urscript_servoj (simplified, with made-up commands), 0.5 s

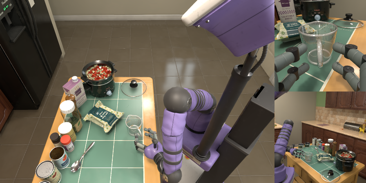R joints -85 44 23 123 115 -100 83, 202 320 58, 95 -26 -18, -27 -96 0, 39, tips 18 -28 146, 18 28 147, -18 28 146, -18 -27 146. Torso joints 467. Camera -149 713 932, 48 -49 -72, -72 -70 0
servoj([-1.4843, 0.7679, 0.3937, 2.1468, 2.0095, -1.7481, 1.4549])
rq_move(175)
set_thumb([0.018, -0.028, 0.146])
set_index([0.018, 0.028, 0.147])
set_middle([-0.018, 0.028, 0.146])
set_ring([-0.018, -0.027, 0.146])
set_torso([0.467])

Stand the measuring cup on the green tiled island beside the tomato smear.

servoj([-1.4543, 0.5101, 0.5132, 2.0903, 2.1353, -1.7584, 1.2118])
set_index([0.018, 0.027, 0.147])
set_ring([-0.018, -0.028, 0.146])
